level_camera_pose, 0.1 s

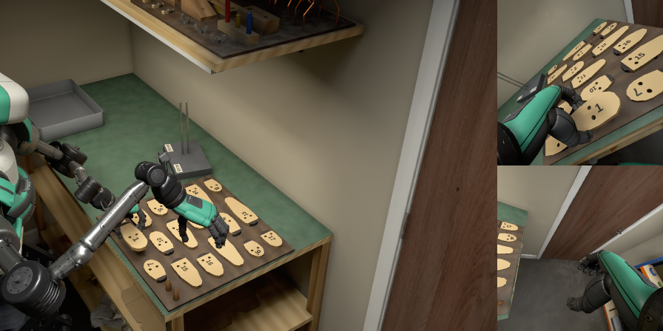R -82 900 1030, 1 100 0, 100 -1 5, 61, tips 15 9 124, 21 85 126, 4 85 125, -12 86 122, -28 88 109. L -331 1182 1375, 2 100 1, -81 2 -58, 48, tips 16 -12 124, 24 -76 125, 6 -73 125, -10 -42 56, -22 -42 51. Base. Camera 1248, 2 56 83, 100 -3 0
R480725507501600500600499505061t500500500i500500500m500500500r500500500l500500500 L417795594502600501419502442048t500500500i500500500m500500500r500500500l500500500 B500500500

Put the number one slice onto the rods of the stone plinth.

R480725507501600500600499505062t500499500 L418791601502600501418502443034t501481498i499510498m500509497l501501501
